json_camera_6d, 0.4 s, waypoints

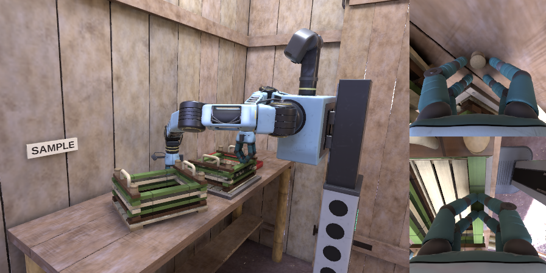R 181 105 1177, -3 98 19, 82 13 -55, 0, tips 19 -7 131, 19 6 132, -19 7 131, -19 -6 132. L -149 201 1169, -4 98 19, -19 -19 96, 36, tips 18 27 130, 19 -26 131, -19 -17 131, -19 17 131. Base. Camera 437, 4 -98 -19
{"right": {"position": [0.181, 0.105, 1.177], "rotation": [0.566, -0.139, 0.813, 0.824, 0.132, -0.551], "gripper": 0.000, "thumb": [0.019, -0.007, 0.131], "index": [0.019, 0.006, 0.132], "middle": [-0.019, 0.007, 0.131], "ring": [-0.019, -0.006, 0.132]}, "left": {"position": [-0.149, 0.201, 1.169], "rotation": [-0.982, -0.001, -0.189, -0.186, -0.189, 0.964], "gripper": 0.036, "thumb": [0.018, 0.027, 0.130], "index": [0.019, -0.026, 0.131], "middle": [-0.019, -0.017, 0.131], "ring": [-0.019, 0.017, 0.131]}, "base": [0.000, 0.000, 0.000]}

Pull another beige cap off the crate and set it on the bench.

{"right": {"position": [0.181, 0.105, 1.177], "rotation": [0.566, -0.139, 0.813, 0.824, 0.132, -0.551], "gripper": 0.000, "thumb": [0.019, -0.004, 0.129], "index": [0.019, -0.001, 0.129], "middle": [-0.019, 0.000, 0.128], "ring": [-0.019, 0.001, 0.129]}, "left": {"position": [-0.142, 0.075, 1.144], "rotation": [-0.982, -0.001, -0.189, -0.185, -0.189, 0.964], "gripper": 0.039, "thumb": [0.018, 0.028, 0.130], "index": [0.019, -0.028, 0.131], "middle": [-0.019, -0.026, 0.131], "ring": [-0.019, 0.026, 0.131]}, "base": [0.000, 0.000, 0.000]}
